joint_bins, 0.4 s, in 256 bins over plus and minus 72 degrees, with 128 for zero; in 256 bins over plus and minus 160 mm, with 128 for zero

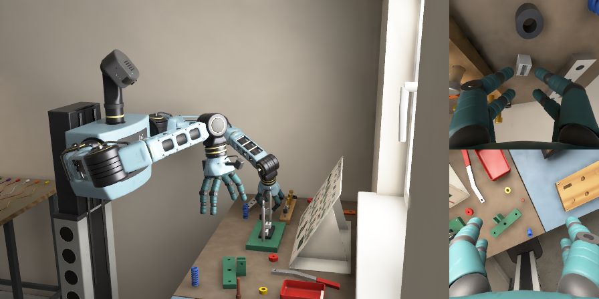R joints 106 45 -88 97 -87 99 -18, 513 -199 1062, 16 -6 -98, -34 -94 0, 112, tips 19 -66 131, 19 66 131, -19 66 131, -19 -66 131. L joints 82 59 -103 90 -115 89 -148, 475 432 820, -8 46 -88, -99 4 11, 28, tips 18 22 131, 19 -22 131, -19 -21 131, -19 21 131. Torso joints 662. Base. Camera 987 -1453 1581, -34 90 -26, 94 34 -2

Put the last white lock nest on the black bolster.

128 128 128 128 128 128 128 255 128 128 128 128 128 128 128 128 128 128 128 128 127 128 128 127 128 127 128 63 128 128 128 128 128 128 128 128 128 128 128 128 128 128 128 128
